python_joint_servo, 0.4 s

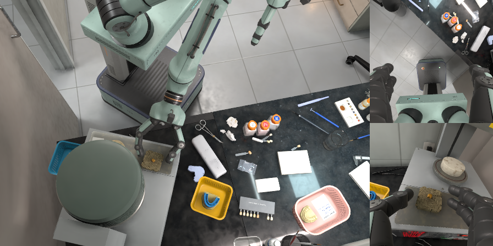R joints -50 73 -94 138 -24 -9 174, 441 -554 249, 18 -83 -52, -92 -33 21, 72, tips 0 -49 177, 15 45 178, -15 46 178. L joints -41 32 -7 77 -44 101 97, 531 -24 434, 0 0 -100, 0 -100 0, 152, tips 0 92 177, 15 -91 178, -15 -91 178. Torso joints 500. Camera 638 -773 1271, -16 33 -93, 84 53 5
right.servo_j([-0.875, 1.266, -1.638, 2.408, -0.415, -0.156, 3.030])
right.gripper.move(0.072)
right.move_thumb(0.000, -0.049, 0.177)
right.move_index(0.015, 0.045, 0.178)
right.move_middle(-0.015, 0.046, 0.178)
left.servo_j([-0.719, 0.551, -0.115, 1.341, -0.770, 1.760, 1.690])
left.gripper.move(0.152)
left.move_thumb(0.000, 0.092, 0.177)
left.move_index(0.015, -0.091, 0.178)
left.move_middle(-0.015, -0.091, 0.178)
torso.move(0.500)

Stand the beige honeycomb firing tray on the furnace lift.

right.servo_j([-0.867, 1.565, -1.602, 2.432, -0.097, -0.200, 3.034])
right.gripper.move(0.070)
right.move_thumb(0.000, -0.047, 0.177)
right.move_index(0.015, 0.046, 0.178)
